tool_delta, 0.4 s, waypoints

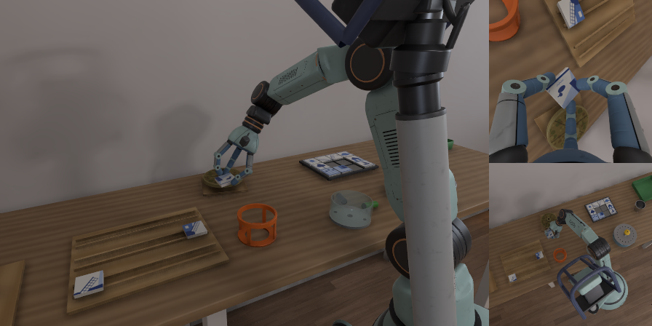R -62 372 804, -50 83 -25, -76 -28 59, 44, tips 0 -35 147, 16 10 142, -31 19 146. Base. Camera 1260, -1 39 92, 100 2 0

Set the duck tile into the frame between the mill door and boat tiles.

R386440413502497500485t500512497i500500500m510485495 B500500500
